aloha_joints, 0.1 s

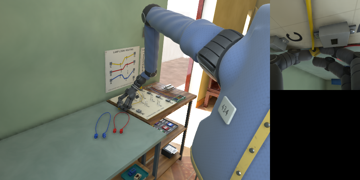R joints 133 69 125 84 55 16 8, 380 -924 14, 59 21 -78, -36 93 -2, 5, tips 0 -17 158, 15 17 159, -15 5 158. Torso joints 742. Base. Camera 399 287 684, -10 -91 -40, -100 9 5
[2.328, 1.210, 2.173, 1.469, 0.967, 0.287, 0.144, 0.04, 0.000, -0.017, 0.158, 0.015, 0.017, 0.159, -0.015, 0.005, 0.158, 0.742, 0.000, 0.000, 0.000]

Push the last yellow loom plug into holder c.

[2.330, 1.207, 2.169, 1.472, 0.970, 0.284, 0.145, 0.00, 0.000, -0.011, 0.155, 0.015, 0.008, 0.156, -0.015, 0.004, 0.157, 0.742, 0.000, 0.000, 0.000]
